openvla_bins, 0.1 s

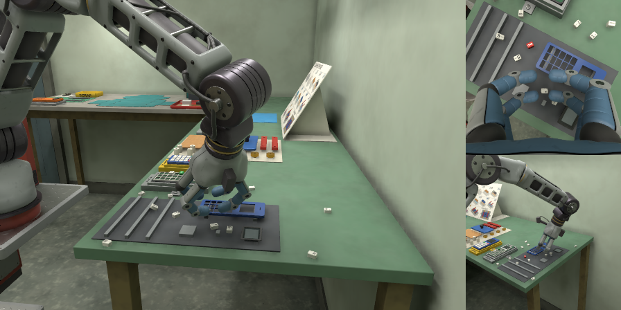R -43 93 619, -19 71 68, 92 -11 37, 16, tips 18 -16 131, 18 16 130, -18 16 131, -18 -16 130. Base. Camera 1141, 0 -95 -31

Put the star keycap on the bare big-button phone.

128 129 128 128 128 128 32 128 128 128 128 128 128 128 128 128 128 128 128 128 128 128
